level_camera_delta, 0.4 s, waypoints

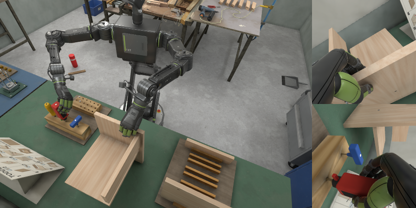R -481 794 590, -36 71 -61, 87 1 -49, 39, tips 16 16 125, 21 70 125, 4 70 125, -12 68 122, -28 68 109. L -99 691 414, -18 98 2, 39 6 92, 11, tips 17 -32 124, 21 -58 124, 2 -58 124, -12 -58 120, -26 -58 109. Base. Camera 1778, 4 77 64, 100 -6 0

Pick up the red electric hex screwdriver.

R500500500500500500483t500521496i500491498m500494498r500497499l501499500 L501505501501500499489t504455475i499528484m502516492r500507497l501503499 B500500500
